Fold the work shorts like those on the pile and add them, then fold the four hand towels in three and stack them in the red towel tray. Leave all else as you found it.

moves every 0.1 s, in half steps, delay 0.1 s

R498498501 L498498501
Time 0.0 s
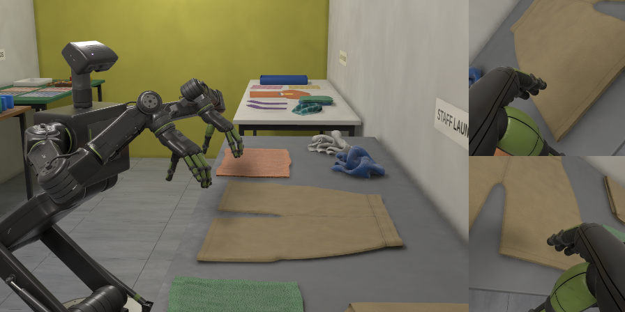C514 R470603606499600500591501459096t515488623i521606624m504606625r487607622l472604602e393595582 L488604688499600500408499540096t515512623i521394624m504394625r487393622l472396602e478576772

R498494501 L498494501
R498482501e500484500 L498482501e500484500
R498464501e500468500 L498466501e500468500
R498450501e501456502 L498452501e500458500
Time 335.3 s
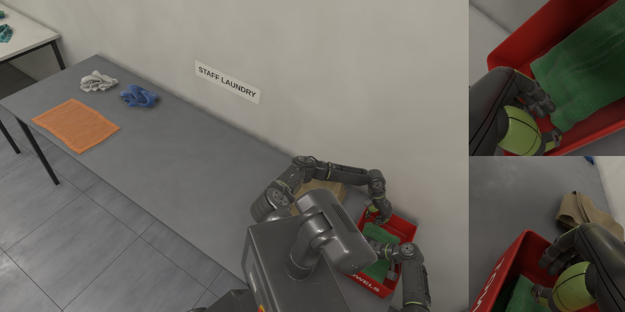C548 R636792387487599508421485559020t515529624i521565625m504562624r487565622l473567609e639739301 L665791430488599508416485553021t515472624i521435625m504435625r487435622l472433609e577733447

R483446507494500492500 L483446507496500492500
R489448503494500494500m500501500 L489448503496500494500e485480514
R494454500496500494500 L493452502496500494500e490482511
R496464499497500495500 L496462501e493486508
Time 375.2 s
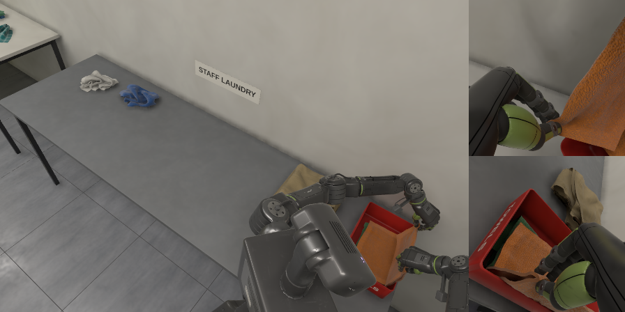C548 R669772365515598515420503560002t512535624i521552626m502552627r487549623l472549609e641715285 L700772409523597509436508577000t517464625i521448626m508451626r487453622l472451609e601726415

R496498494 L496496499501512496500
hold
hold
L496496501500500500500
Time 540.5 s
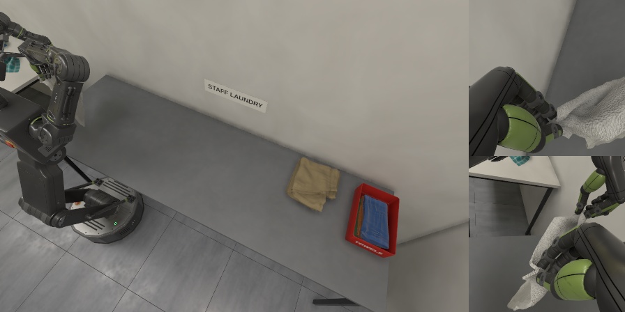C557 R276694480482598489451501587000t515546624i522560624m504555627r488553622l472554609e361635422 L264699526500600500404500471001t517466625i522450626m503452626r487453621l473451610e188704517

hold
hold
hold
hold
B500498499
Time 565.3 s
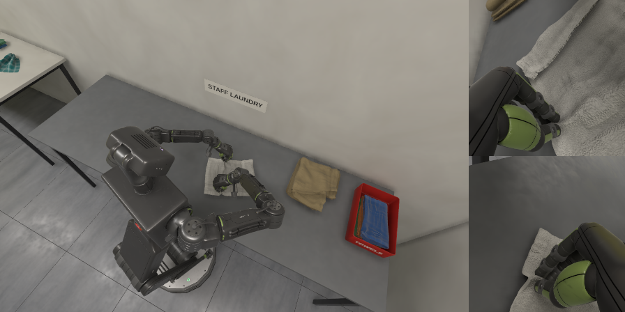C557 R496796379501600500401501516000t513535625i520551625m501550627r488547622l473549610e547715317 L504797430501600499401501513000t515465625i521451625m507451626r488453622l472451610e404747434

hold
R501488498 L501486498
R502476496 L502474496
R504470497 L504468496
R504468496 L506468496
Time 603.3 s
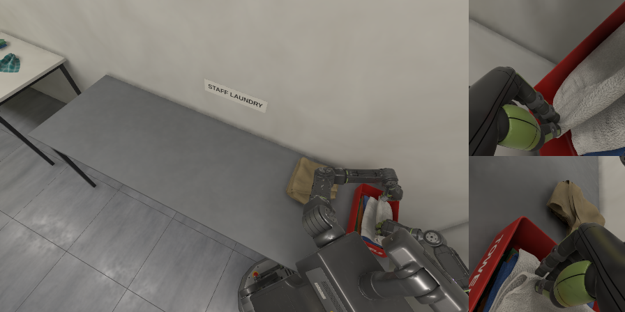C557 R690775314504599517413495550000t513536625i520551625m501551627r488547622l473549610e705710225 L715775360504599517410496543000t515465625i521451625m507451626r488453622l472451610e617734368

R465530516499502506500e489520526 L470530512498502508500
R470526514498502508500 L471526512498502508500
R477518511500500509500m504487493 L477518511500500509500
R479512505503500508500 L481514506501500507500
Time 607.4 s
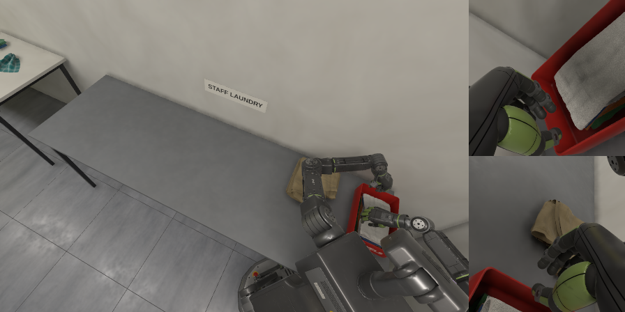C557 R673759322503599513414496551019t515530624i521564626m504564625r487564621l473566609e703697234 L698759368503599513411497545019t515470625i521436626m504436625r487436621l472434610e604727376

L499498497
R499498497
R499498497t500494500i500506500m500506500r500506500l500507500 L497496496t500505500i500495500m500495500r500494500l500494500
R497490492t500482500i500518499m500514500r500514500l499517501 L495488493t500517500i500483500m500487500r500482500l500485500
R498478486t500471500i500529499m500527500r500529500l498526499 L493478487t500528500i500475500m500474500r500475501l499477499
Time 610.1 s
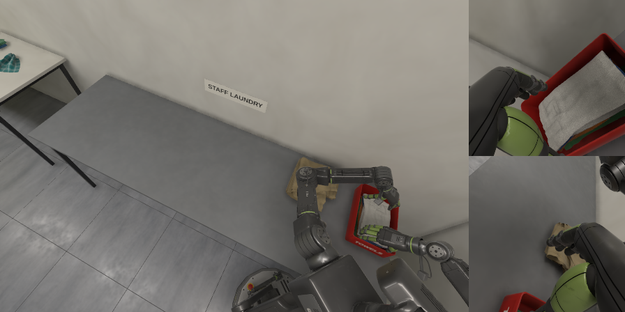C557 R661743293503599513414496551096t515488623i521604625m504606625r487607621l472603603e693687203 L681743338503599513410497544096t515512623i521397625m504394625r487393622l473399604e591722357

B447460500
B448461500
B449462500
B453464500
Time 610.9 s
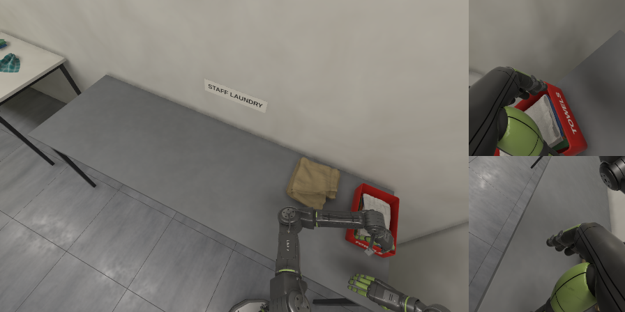C557 R635743247503599513414496551096t515488623i521604625m504606625r487607621l472603603e667688158 L656743292503599513411497545096t515512623i521397625m504394625r487393622l473399604e566722311

B487490500
hold
hold
hold
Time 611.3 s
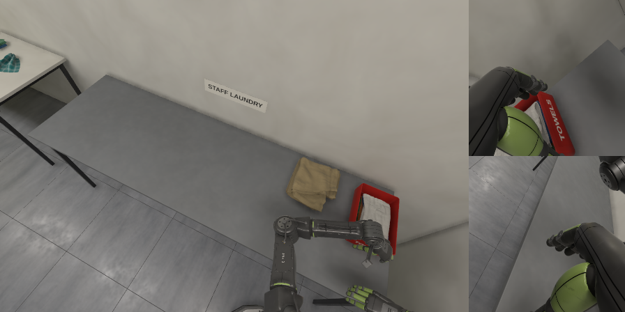C557 R631743240503599513414496551096t515488623i521604625m504606625r487607621l472603603e664688151 L652743285503599513410497544096t515512623i521397625m504394625r487393622l473399604e562722304

hold
hold
hold
hold
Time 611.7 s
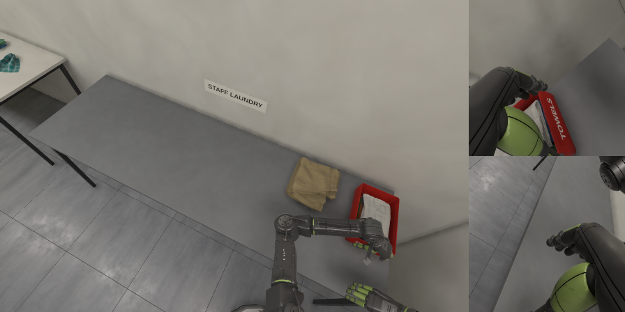C557 R631744241503599513414496551096t515488623i521604625m504606625r487607621l472603603e664688151 L652743286503599512410497544096t515512623i521397625m504394625r487393622l473399604e562722305

hold
hold
hold
hold
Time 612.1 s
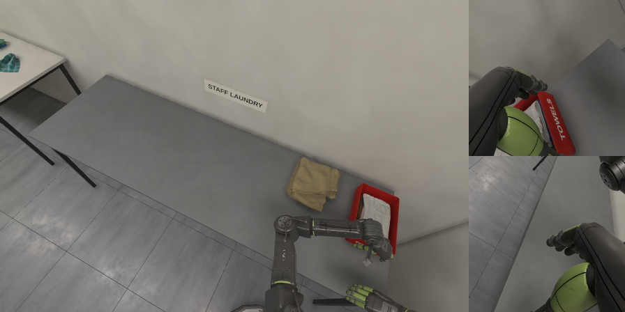C557 R631744241503599513414496551096t515488623i521604625m504606625r487607621l472603603e664688151 L652744286503599512410497544096t515512623i521397625m504394625r487393622l473399604e562722305

hold
hold
hold
hold
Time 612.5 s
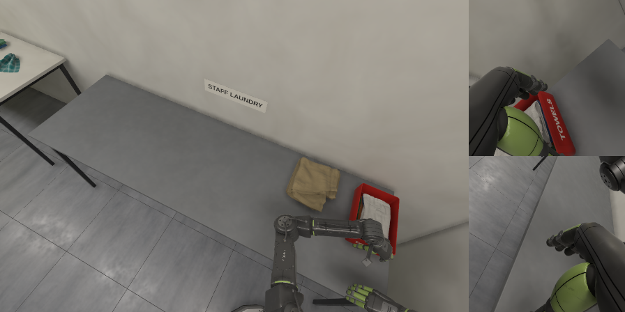C557 R631743240503599513414496551096t515488623i521604625m504606625r487607621l472603603e664688151 L652743286503599512410497545096t515512623i521397625m504394625r487393622l473399604e562722305

hold
hold
hold
hold
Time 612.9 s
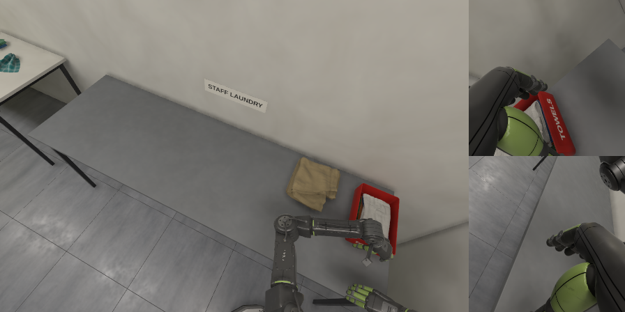C557 R631744240503599513414496551096t515488623i521604625m504606625r487607621l472603603e664688151 L652744286503599512410497544096t515512623i521397625m504394625r487393622l473399604e562722305

hold
hold
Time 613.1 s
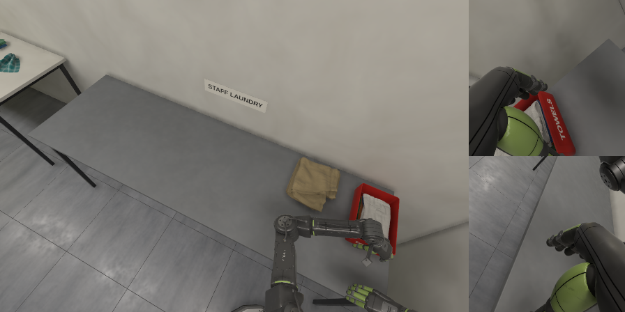C557 R631744240503599513414496551096t515488623i521604625m504606625r487607621l472603603e664688151 L652743286503599512410497544096t515512623i521397625m504394625r487393622l473399604e562722305

hold
hold
hold
hold
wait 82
done
